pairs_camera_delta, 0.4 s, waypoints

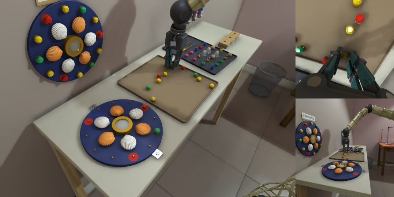R 113 -166 902, -7 73 68, -82 -43 38, 23. Base. Camera 523, 6 -73 -69

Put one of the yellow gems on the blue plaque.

position x=+0 y=+2 z=+2 rotation rx=+0.1 ry=+0.0 rz=+0.0 grip=-23 | base forward=+0 left=+0 turn_left=+0.0
